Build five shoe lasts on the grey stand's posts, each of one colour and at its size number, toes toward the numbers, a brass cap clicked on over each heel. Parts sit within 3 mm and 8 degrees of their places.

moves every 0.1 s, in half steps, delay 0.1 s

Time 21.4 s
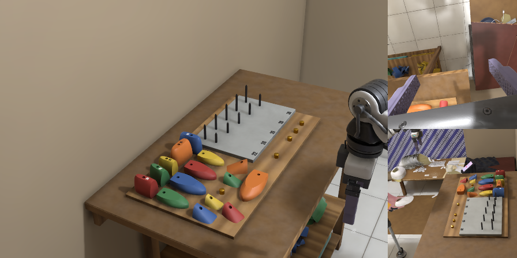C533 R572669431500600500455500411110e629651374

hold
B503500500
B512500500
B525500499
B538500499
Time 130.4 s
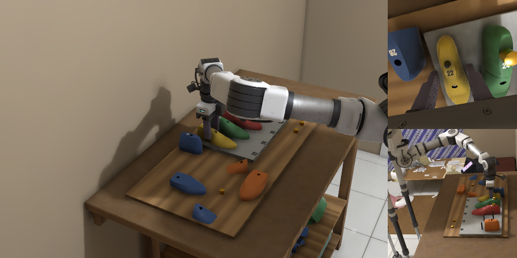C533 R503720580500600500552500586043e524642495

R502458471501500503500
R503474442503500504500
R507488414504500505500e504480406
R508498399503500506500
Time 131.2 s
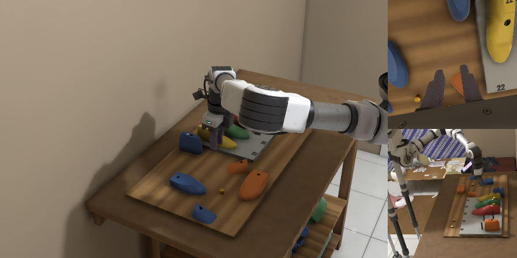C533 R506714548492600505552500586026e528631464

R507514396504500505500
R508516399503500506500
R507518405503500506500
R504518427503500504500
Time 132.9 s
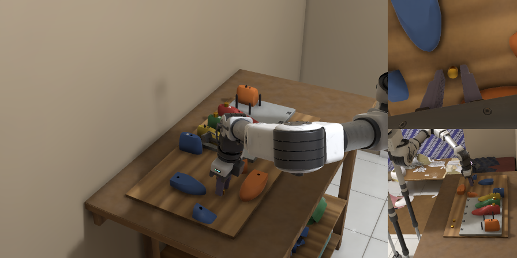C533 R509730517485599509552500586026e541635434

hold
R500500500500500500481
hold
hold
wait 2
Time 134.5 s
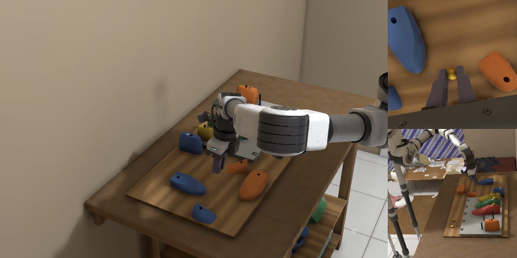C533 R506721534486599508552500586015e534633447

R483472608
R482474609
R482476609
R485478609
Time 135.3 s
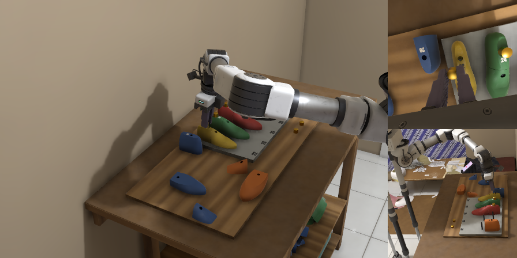C533 R499711580486599508552500586015e524636488

hold
hold
hold
R500506500
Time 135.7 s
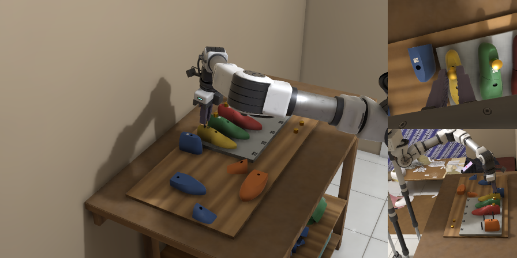C533 R498711583486599509552500586015e524637492

R497512501
R497516501
R500516500
R501514498
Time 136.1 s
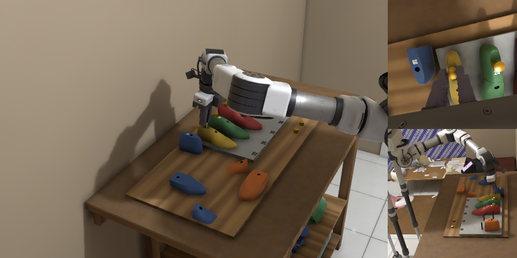C533 R498713583486599509552500586015e524638492

R500514500
R499514502
R499516502
R497516501
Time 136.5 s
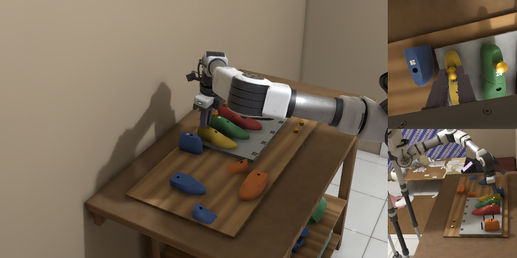C533 R498715583485599509552500586015e524639492

R497516501
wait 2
R498506499
R500500500
R500498500
hold
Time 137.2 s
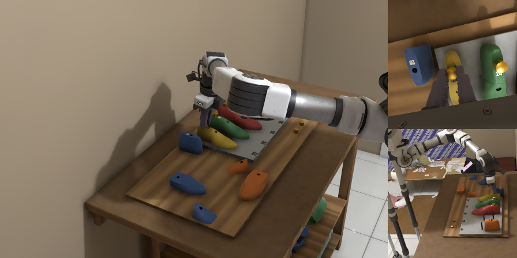C533 R498715583485599509552500586015e524638492

hold
R500498500500500500514
R500498500500500500509
hold
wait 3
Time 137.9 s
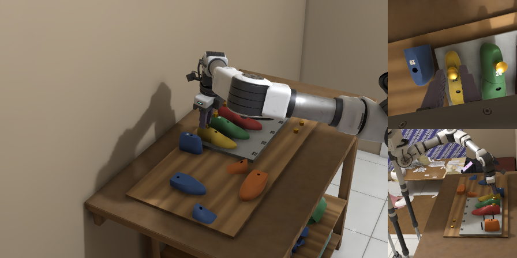C533 R498715583485599509552500586024e524638492

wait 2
R500484500
R497468496498500499525
R485464482497500494500
R471474466493502487500
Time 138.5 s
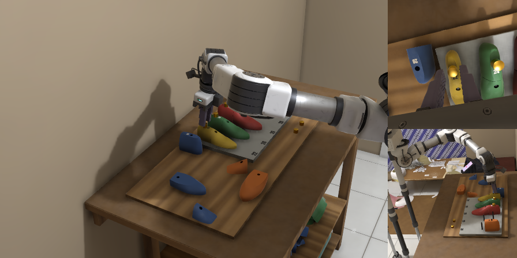C533 R498711583486599508552500586024e524637492

R460500452489502482500
R459524450489502482500
R470534463492502486500
R486530481495502493500
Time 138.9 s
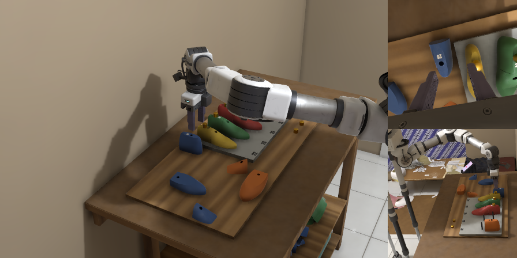C533 R490711574497600502553500585049e524639489

R495518493
hold
hold
hold
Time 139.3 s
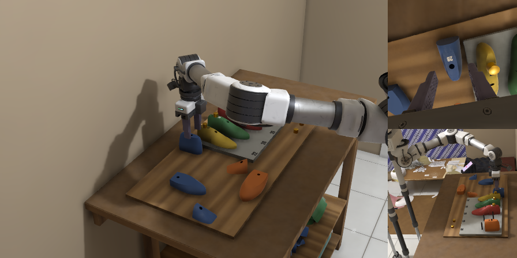C533 R488715571500600500554500584049e523642490

R500516500
R502532501
R502546501
R500552500
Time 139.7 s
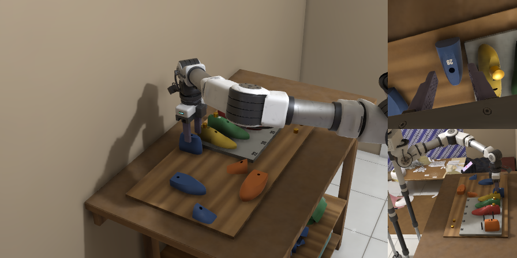C533 R488719571500600500554500584049e523644490

R498546499
R500534500
R501516503
hold
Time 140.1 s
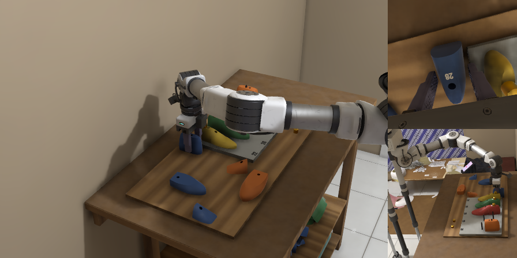C533 R488728571500600500554500584049e522648491

R500500500
R501500498500500500477
hold
hold
hold
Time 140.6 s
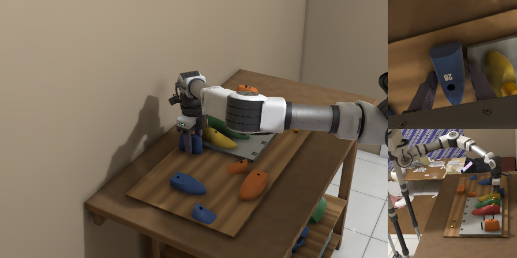C533 R488728571500600500554500584049e522649491

hold
hold
hold
hold
R500478500
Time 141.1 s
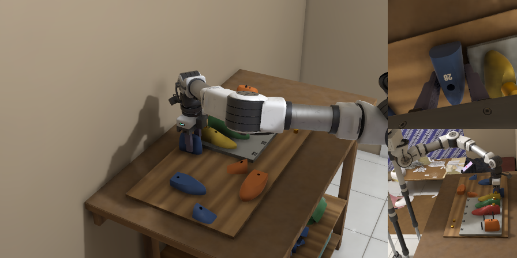C533 R488728571500600500554500584037e522649491

R500452500
R503426506500508500500
R509412512500520500500
R516418525500540500500
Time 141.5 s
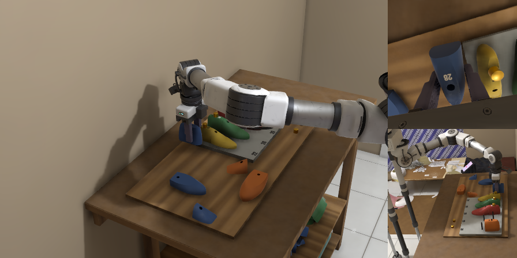C533 R489717572500600500557500582037e523644490

R523434536500558500500
R528452543500566500500
R530468544500568500500
R529478546500570500500
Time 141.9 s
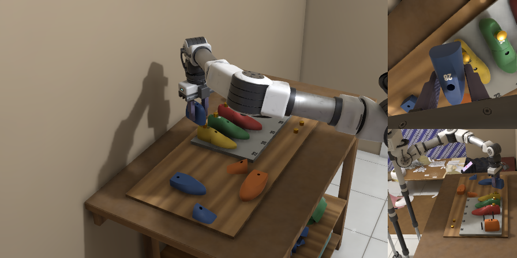C533 R494704580500600500586500550037e524638495

R527482545500570500500
R527486545502570501500
R528490543502570501500
R528492543500570500500
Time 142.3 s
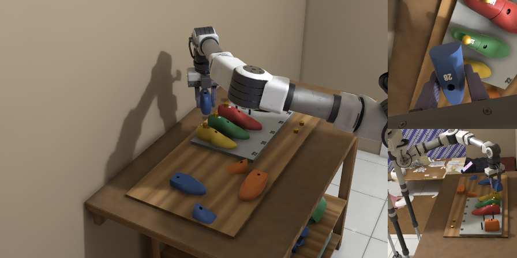C533 R500700590500600501600500500037e525639502

R530496544500570500500
R530498544500570500500
R528498543500568500500
R530500544500568500500
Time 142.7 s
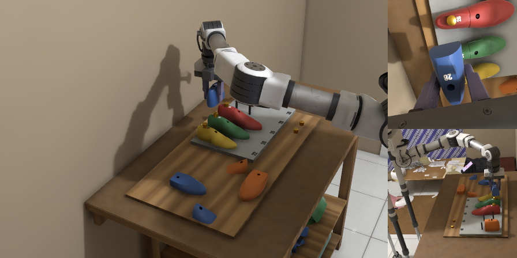C533 R506699599500600501586500449037e527640511

R529502546500570500500
R529504546500570500500
R530504544502570501500
R530504544502570501500
